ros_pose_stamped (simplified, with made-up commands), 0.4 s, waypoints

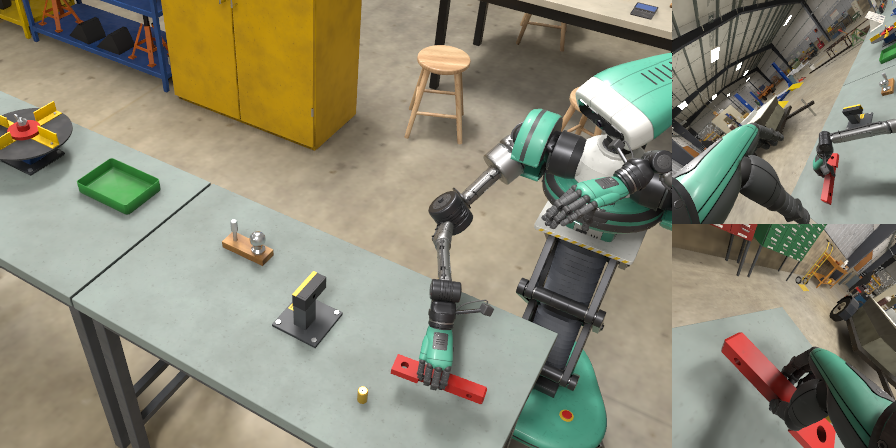R 660 -158 70, 0 -1 -100, 92 39 -1, 25, tips 18 27 124, 21 69 126, 4 65 126, -13 61 121, -28 62 110. L 421 -14 466, 34 -24 -91, -67 62 -41, 96, tips 15 12 123, 21 -106 124, 4 -106 125, -13 -107 122, -28 -104 102. Base. Camera 1690 140 1482, -65 -38 -66, -52 85 2
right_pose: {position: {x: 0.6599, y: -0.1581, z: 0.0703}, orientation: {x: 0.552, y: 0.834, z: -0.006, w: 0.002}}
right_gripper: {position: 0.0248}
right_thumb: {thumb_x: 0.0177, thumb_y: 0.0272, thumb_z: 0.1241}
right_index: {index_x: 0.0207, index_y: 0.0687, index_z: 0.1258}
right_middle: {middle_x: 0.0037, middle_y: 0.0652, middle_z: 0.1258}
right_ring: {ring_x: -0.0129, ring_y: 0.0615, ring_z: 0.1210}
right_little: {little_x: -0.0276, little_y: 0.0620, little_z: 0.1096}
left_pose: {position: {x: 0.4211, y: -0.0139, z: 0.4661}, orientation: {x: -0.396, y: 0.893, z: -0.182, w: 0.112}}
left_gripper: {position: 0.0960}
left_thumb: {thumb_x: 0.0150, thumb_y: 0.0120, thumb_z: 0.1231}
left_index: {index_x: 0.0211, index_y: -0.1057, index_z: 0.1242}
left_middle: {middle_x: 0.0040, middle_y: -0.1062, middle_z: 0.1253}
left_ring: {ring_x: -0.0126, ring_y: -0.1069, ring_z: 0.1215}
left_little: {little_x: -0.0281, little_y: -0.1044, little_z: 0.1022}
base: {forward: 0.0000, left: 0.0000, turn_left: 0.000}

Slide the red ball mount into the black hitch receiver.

right_pose: {position: {x: 0.6597, y: -0.1655, z: 0.0819}, orientation: {x: 0.587, y: 0.810, z: -0.002, w: 0.004}}
right_gripper: {position: 0.0099}
right_thumb: {thumb_x: 0.0238, thumb_y: 0.0813, thumb_z: 0.0880}
right_index: {index_x: 0.0202, index_y: 0.0336, index_z: 0.1092}
right_middle: {middle_x: 0.0047, middle_y: 0.0466, middle_z: 0.1174}
right_ring: {ring_x: -0.0113, ring_y: 0.0542, ring_z: 0.1188}
left_pose: {position: {x: 0.4185, y: -0.0135, z: 0.4672}, orientation: {x: -0.396, y: 0.893, z: -0.184, w: 0.112}}
base: {forward: 0.0004, left: -0.0002, turn_left: 0.000}
